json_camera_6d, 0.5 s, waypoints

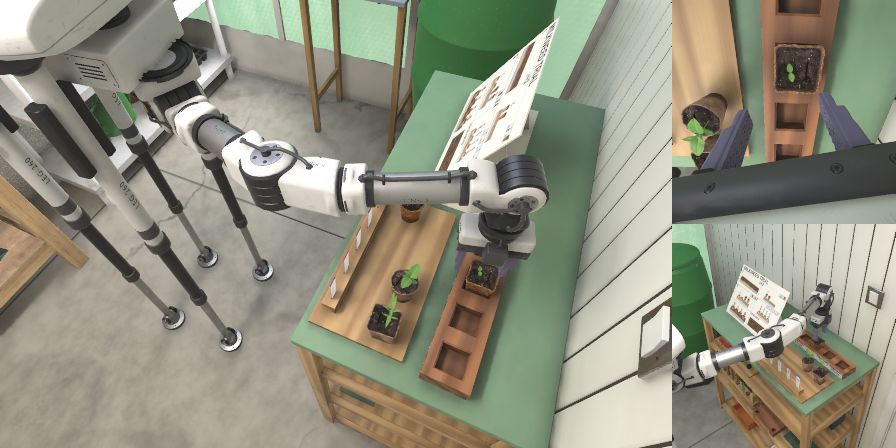R 260 75 746, 5 57 82, 98 13 -15, 68. Base. Camera 802, -5 -57 -82
{"arm": {"position": [0.260, 0.075, 0.746], "rotation": [0.194, -0.809, 0.555, 0.980, 0.133, -0.148], "gripper": 0.068}, "base": [0.000, 0.000, 0.000]}

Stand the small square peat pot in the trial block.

{"arm": {"position": [0.207, 0.101, 0.724], "rotation": [-0.342, -0.835, 0.431, 0.940, -0.307, 0.151], "gripper": 0.068}, "base": [0.000, 0.000, 0.000]}
